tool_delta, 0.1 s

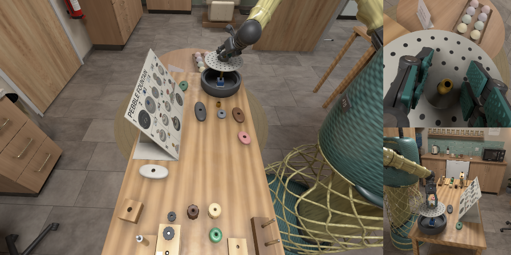R 173 455 862, -23 71 67, 94 -1 34, 45. Base. Camera 1458, 1 78 63, 100 -1 0

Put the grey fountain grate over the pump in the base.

R471500528500500500490 B500500500
